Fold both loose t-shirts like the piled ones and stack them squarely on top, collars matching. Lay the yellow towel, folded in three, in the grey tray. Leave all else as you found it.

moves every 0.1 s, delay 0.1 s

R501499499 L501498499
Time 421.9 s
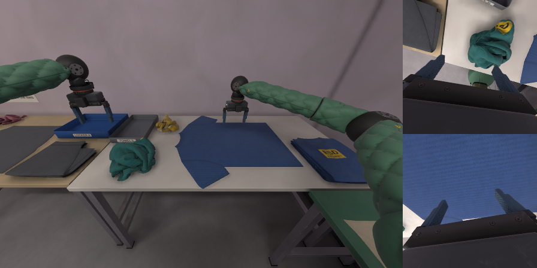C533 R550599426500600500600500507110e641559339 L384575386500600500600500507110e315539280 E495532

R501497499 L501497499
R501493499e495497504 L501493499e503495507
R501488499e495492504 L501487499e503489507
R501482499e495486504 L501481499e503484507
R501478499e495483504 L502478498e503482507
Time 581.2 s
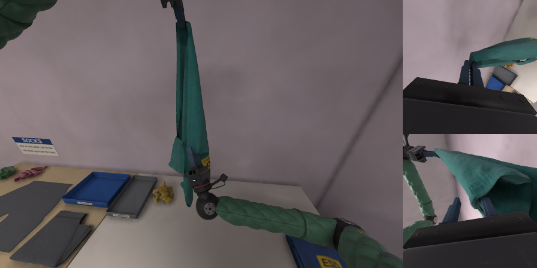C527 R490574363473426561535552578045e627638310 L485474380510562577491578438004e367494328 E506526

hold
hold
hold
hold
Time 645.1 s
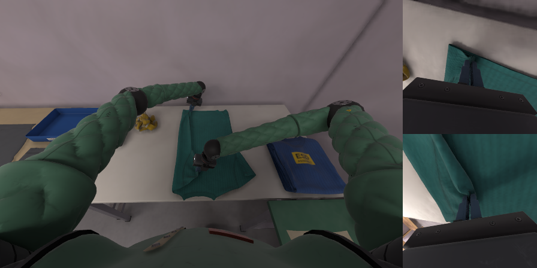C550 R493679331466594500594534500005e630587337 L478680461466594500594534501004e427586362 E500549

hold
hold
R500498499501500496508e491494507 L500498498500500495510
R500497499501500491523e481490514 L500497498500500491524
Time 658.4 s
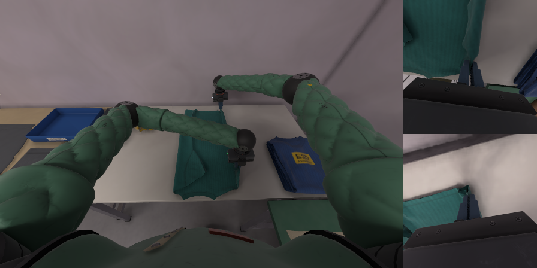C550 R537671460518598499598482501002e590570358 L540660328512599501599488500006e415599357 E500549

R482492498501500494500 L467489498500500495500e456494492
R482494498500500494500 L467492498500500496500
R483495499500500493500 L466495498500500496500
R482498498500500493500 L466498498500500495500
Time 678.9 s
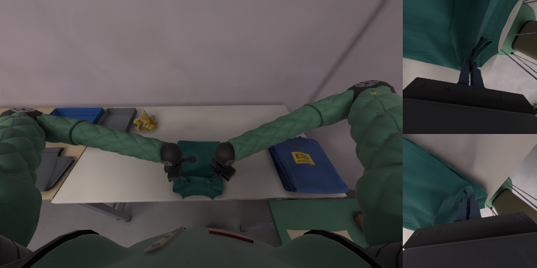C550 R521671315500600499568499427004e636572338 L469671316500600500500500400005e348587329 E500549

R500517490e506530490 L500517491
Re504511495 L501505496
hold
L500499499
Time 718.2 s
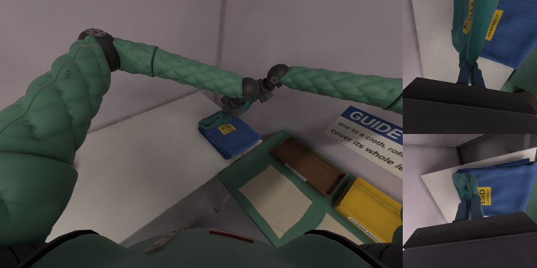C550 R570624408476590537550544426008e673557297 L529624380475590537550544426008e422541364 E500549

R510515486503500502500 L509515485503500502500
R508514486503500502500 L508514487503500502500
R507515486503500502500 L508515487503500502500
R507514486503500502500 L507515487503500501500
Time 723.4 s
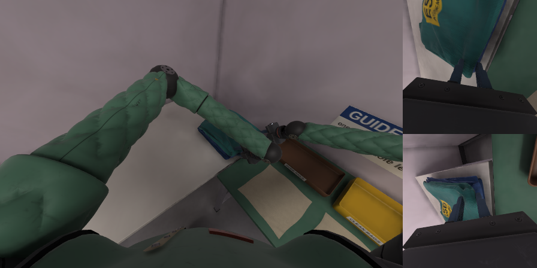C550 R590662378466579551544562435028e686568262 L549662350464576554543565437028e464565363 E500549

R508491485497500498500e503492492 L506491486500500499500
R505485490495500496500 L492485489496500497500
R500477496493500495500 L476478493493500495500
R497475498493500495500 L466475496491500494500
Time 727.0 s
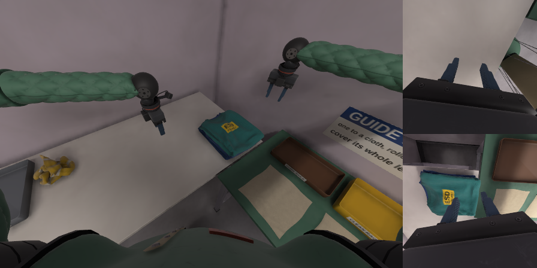C550 R592605394500600500578500437050e674547297 L451618353500600501556501417050e331548317 E500549

hold
hold
B499502503
B497508512
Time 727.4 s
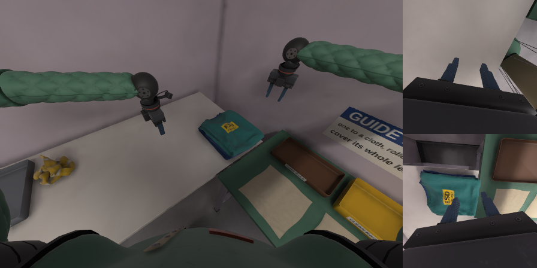C550 R592605394500600500577500437050e673547297 L451618354500600501556501417050e330549317 E500549

L498499498 B494518525
B490527539
B487535550
B484542561
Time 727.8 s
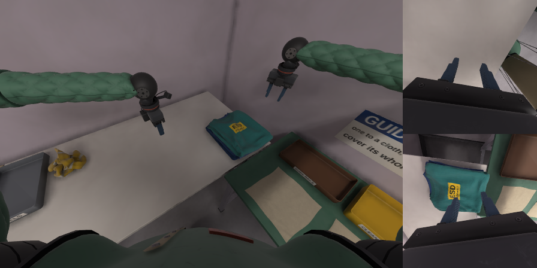C550 R590605394500600500578500437050e667547300 L449618353499600501556501417050e323549310 E500549

B482548569
B480551575
L503498499500500500500 B479553578
B479553578
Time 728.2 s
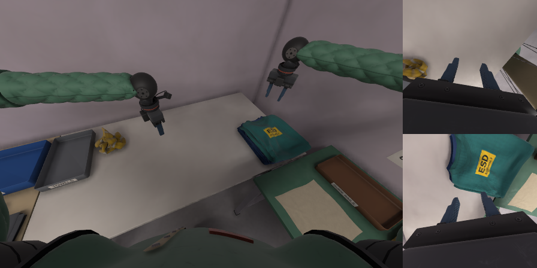C550 R592605394500600500578500437050e674547296 L451618353500600501556501417050e331548316 E500549

B479552576
B481548571
L499499498 B484542562
B487536553
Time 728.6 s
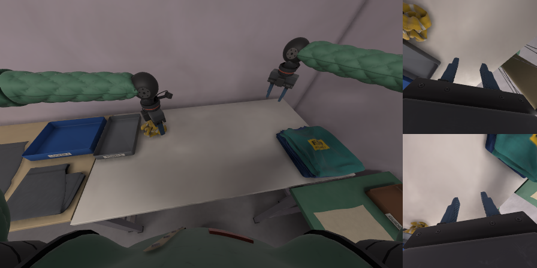C550 R593605394500600500577500437050e671547299 L452618353500600501556500417050e328549313 E500549

B490528540
B493518525
B497509513
hold
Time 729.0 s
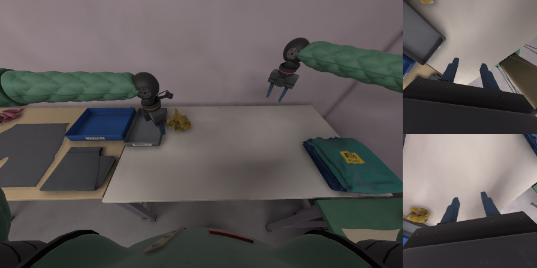C550 R594605395500600500577500437050e676548297 L453618354500600501556501417050e334549318 E500549

hold
hold
hold
hold
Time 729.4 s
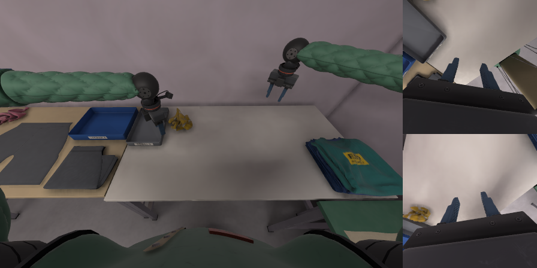C550 R592606394500600500577500437050e673547297 L451618354500600501556501417050e330549317 E500549

hold
hold
hold
hold
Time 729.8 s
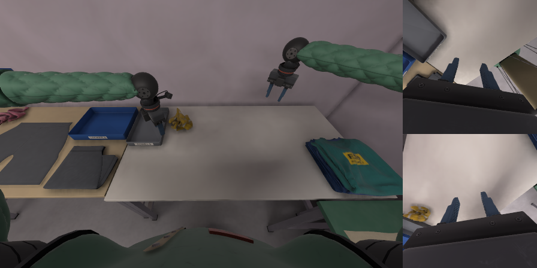C550 R592605394500600500577500437050e674547297 L451618354500600501556501417050e331549317 E500549

hold
R482505498500493500497 L497503514
R465512497500486500495 L494507530500501500503
R456517498500482500500 L493509539
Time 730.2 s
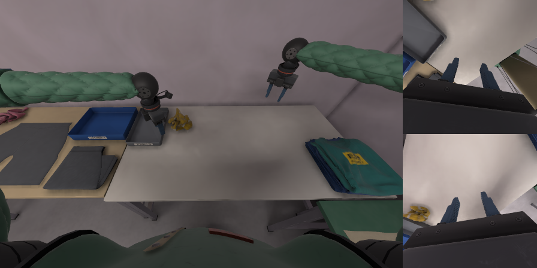C550 R587607394500600500582500442049e671548301 L450619358500600501556501417050e331550319 E500549

R457517499500482500500e479505530 L493509539500501500505e509504512
R458517498500482500500e479504529 L494509538e512503514
R459515497500482500496e477506530 L495508537e512504514
R459515496500483500500e475508530 L495507536e511507514
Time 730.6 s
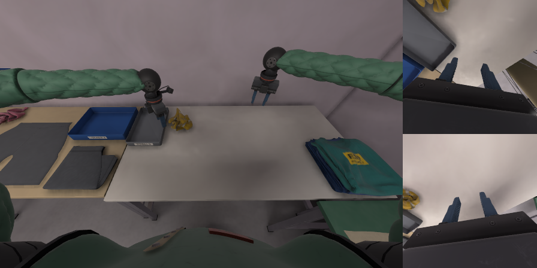C550 R570615394500600500594500465041e664550311 L449623374500600500554500416055e336551322 E500549

R459516497500483500497e474509530 L495508536501501500503e513506515
R458517498500483500500e472509531 L494508537e515505516
R457517498500482500500e471510530 L494508539500501500500e514507516
R458517498500482501500e470512530 L494508538e515507516
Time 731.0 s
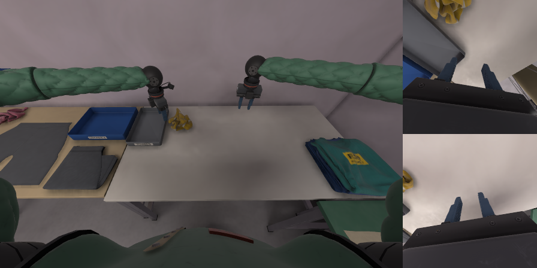C550 R551623394501600500600499493038e654553323 L446628392500600500553500415058e340553326 E500549

R458518498500482501500e469511528 L496509538e518509518
R460517502501482500500 L499509537501496500500e520508520
R462517505501482500497 L504510535501491500503e523507522
R462518507500481500500 L506510535501488500500
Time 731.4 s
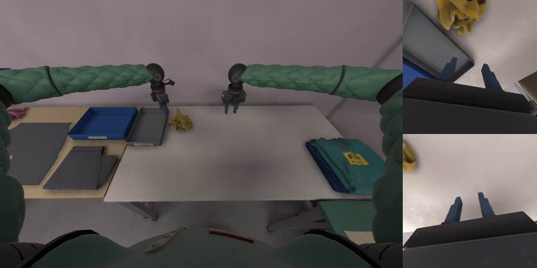C550 R534631395500600500598500519038e643556333 L446632408500600500558500419058e347554332 E500549

R463518508500482500500 L507509534501488500500
R463518509500482501500 L507509534500489500500
R462518509500482501500e463512523 L506510534500489500500
R462518508501482500500 L507511534501489500500
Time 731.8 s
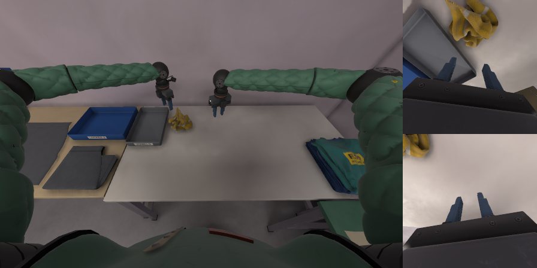C550 R521638399500600499591500541035e630560342 L449636421500600499569499428061e356557339 E500549

R463517508501482500500 L507510534501488500500e532511522
R463519508500482500500 L506510534501488500500e533510522
R463518509500482501500 L506510534501489500500e534510521
R462520507500481500500 L507511534501489500500
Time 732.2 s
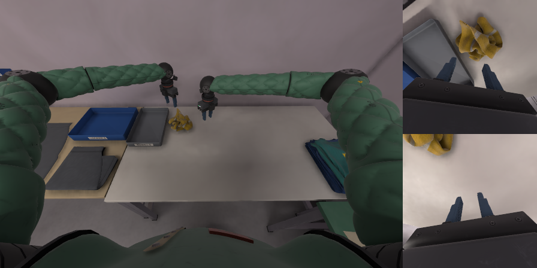C550 R505647403500600499577500564035e615565350 L452642435500600500581499441061e366561346 E500549

R464516509501482500500 L507508534501489500500
R470519508502482500500 L505513524500491501500
R477518509503483500500 L503514514500493501500
R482517509503484500500 L503513507501494500500
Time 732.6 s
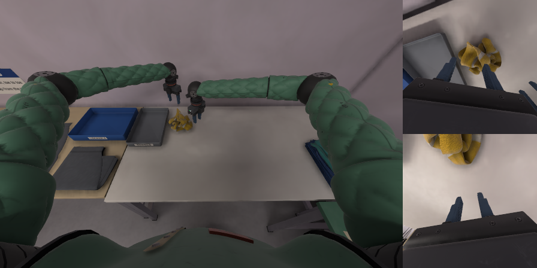C550 R491656407501600500558499582035e601571355 L454649447500600499588499453061e376566350 E500549

R482517508503484500500 L503513506501495500500
R482517508503484500500 L503515507501495500500
R481518509503484500500 L503515508501495500500e522513510
R482518510504484499500e473513505 L502515508500495500500
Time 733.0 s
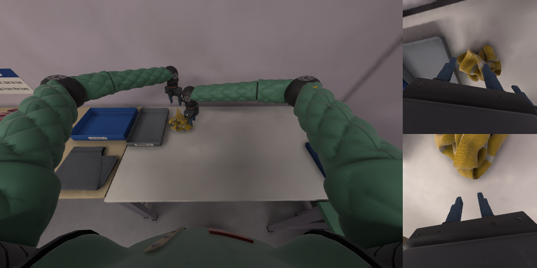C550 R483664411501600504537496593035e593575357 L455655451500600500592500460061e380569352 E500549

R482517509503485500500e472511505 L503513508500495500500
R490507506502491500500 L502506504
R497502501 L502501500
hold
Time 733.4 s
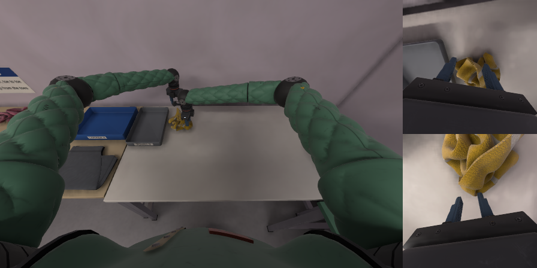C550 R477669414500600508521492598035e587575358 L455659453501600500594499465061e383570353 E500549

R501498498
hold
hold
hold
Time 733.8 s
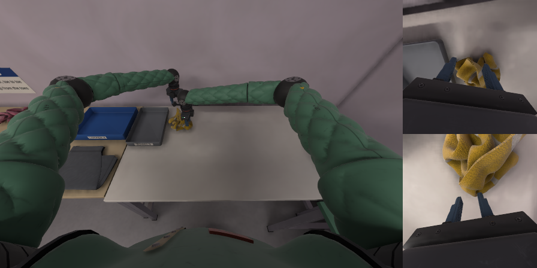C550 R477669415500600508521492597035e587575358 L456659454501600500594500465061e383570353 E500549

R502499499 L501498499
hold
hold
R501498499
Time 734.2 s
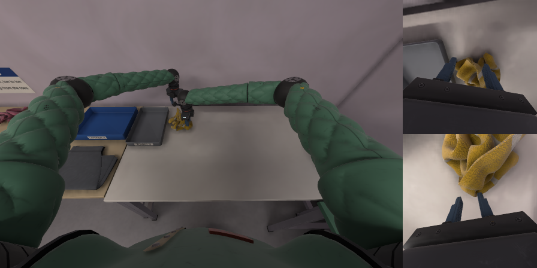C550 R477669414500600508521492597035e587575358 L456659454501600500594499465061e383570353 E500549

hold
R500501499 L501504498
R499506498 L500514497
R499511497500500500503 L500523496500500501500
R499512497 L499526495
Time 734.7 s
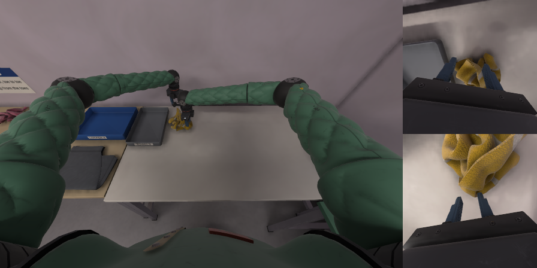C550 R477671414500600508521492597035e586577358 L455663453500600500594500465061e383573353 E500549

R499512497 L500525495
R499512497 L500524496e515518503
R499509497 L501519496
L501507498
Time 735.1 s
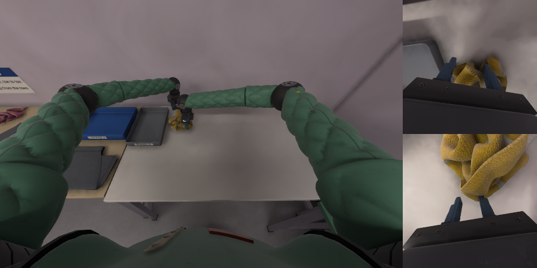C550 R476677414500600508521492597038e585580358 L455674452500600500594500465061e385578353 E500549

R500499499
hold
hold
hold
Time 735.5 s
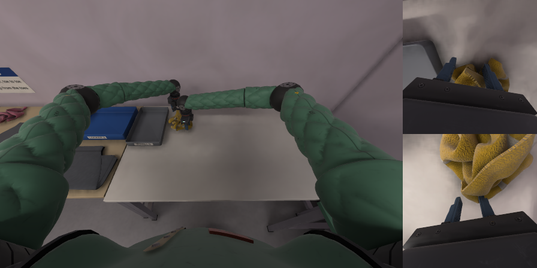C550 R476677414500600508521492597038e585580358 L455675452500600500594500465061e385578353 E500549

hold
L501499499500500500487
hold
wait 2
L500498498500500500488
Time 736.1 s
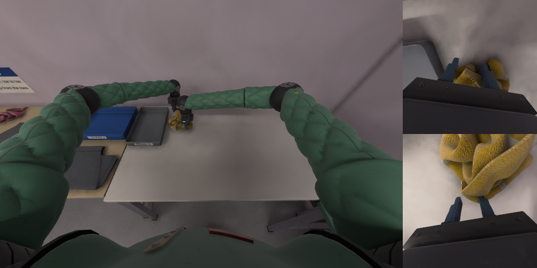C550 R476677414500600508521492597038e585580358 L455675452500600500594500465048e385578353 E500549

hold
hold
L501498499500500501488
hold
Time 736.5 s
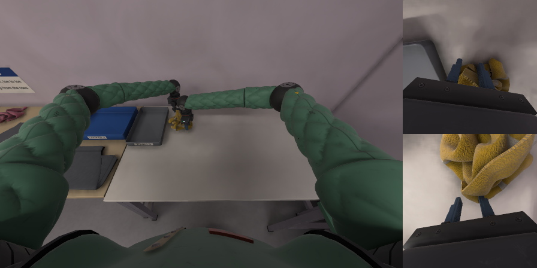C550 R476677414500600508521492597038e585580358 L455675452500600500594500465026e385578353 E500549

hold
hold
L501498499501500500490
L501498499501500500490
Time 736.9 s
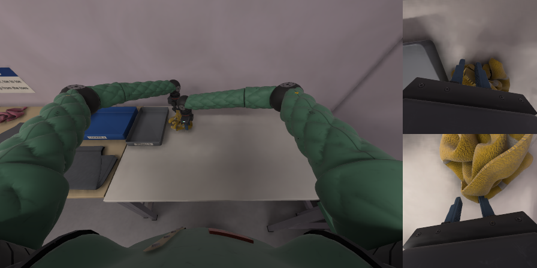C550 R476677414500600508521492597038e585580358 L455675452499600500594501465015e385578353 E500549

L501498499500500500497
hold
hold
hold
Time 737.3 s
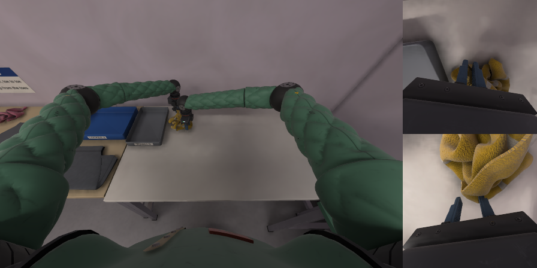C550 R476677414500600508521492597038e585580358 L455675452500600500594500465011e385578353 E500549

L501498499500500500494
L500498499500500500494
hold
L501498498
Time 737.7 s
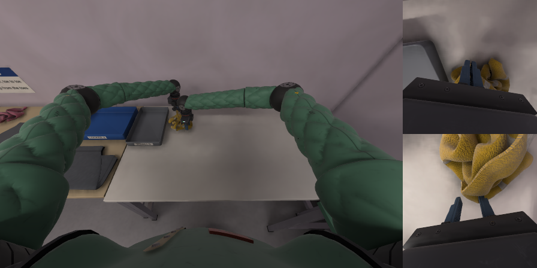C550 R476677414500600508521492597038e585580358 L455675452500600500594500465003e385578353 E500549

hold
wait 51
L501497499
hold
hold
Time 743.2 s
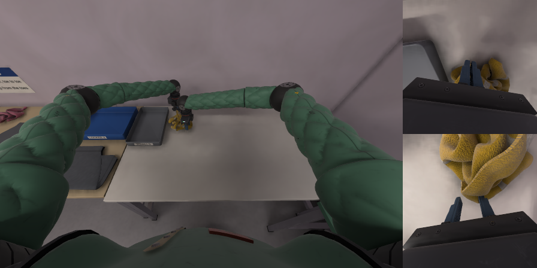C550 R476677414500600508521492597038e585580358 L455675452500600500594500465003e385578353 E500549

hold
R501504499
R501509498501499501500
R501508498
hold
